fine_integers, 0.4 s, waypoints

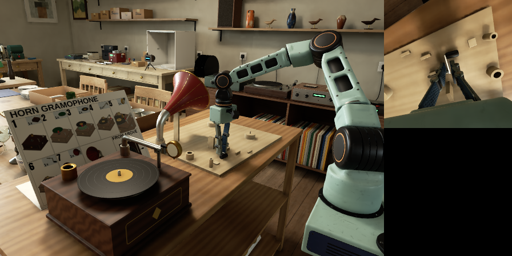R 507 -177 837, -2 0 -100, 22 97 0, 15. Base. Camera 17 746 1291, 54 -78 -33, -82 -57 2
50677,-17678,83681,-3501,-31054,13,1550,0,0,0

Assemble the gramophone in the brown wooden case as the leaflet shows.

50682,-17666,83674,-3498,-31060,7,0,-8,-3,-1
